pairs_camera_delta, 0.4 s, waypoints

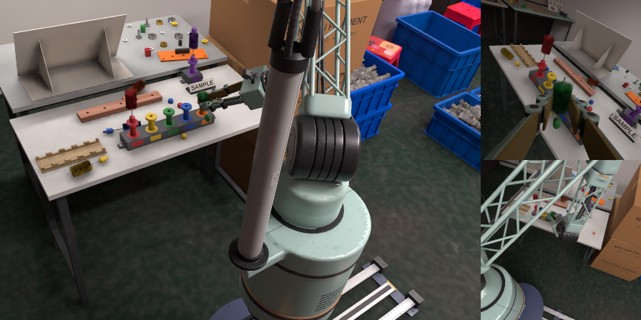R -112 -208 1558, -84 15 52, 21 -79 58, 33. Base. Camera 1858, 11 -74 -67

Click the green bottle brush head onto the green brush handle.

position x=-85 y=-48 z=+5 rotation rx=-7.9 ry=+2.9 rz=+15.9 grip=-4 | base forward=+0 left=+0 turn_left=+0.0
